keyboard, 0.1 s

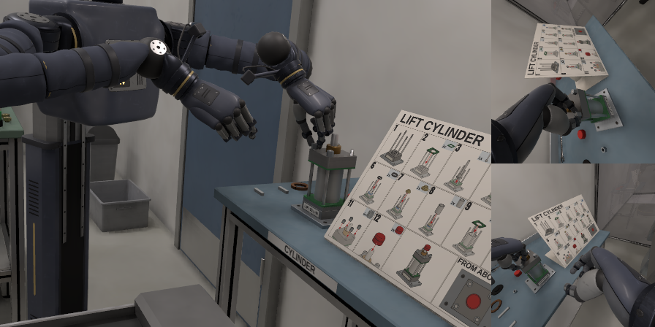R 16 222 1054, 48 71 52, 74 0 -68, 11, tips 15 28 124, 15 65 125, 6 43 74, -10 40 66, -21 39 59. L 176 260 1192, 25 94 23, -67 0 74, 1, tips 15 -35 124, 16 -58 125, 7 -43 72, -10 -40 63, -21 -39 57. Base. Camera 427, 2 26 97, 100 -9 0

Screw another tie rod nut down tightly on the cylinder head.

L> e9 x1
